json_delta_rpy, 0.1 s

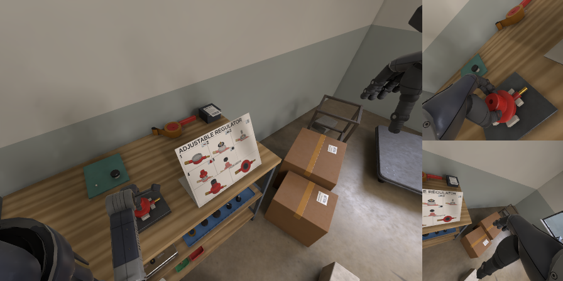R 482 -258 576, 0 0 -100, 100 0 0, 96, tips 15 -12 123, 21 106 124, 4 106 125, -13 107 122, -28 104 102. L 386 382 90, -1 0 -100, -75 -66 1, 33, tips 15 -22 124, 24 -69 125, 6 -71 125, -10 -40 57, -22 -40 52. Base. Head 12 44. Camera 114 16 780, 70 15 -70, 21 -98 0

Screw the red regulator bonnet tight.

{"left": {"position": {"x": -0.5, "y": 0.1, "z": 0.3}, "rotation": {"roll": 0.0, "pitch": 0.1, "yaw": -10.0}, "grip": 0.19, "little": {"little_x": -0.4, "little_y": -1.0, "little_z": -0.7}}}
